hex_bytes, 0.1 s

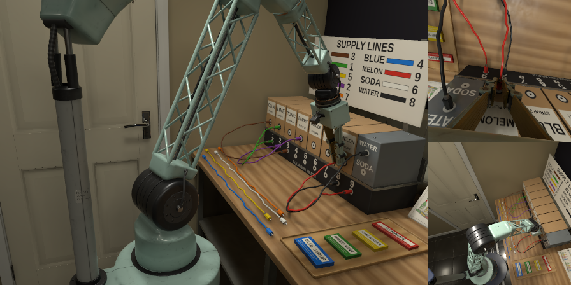R 496 469 1245, 32 94 11, -33 0 95, 15. Base. Camera 638, 1 32 95, 100 -2 0

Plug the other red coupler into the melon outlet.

7DA801807800800800FFF800800800
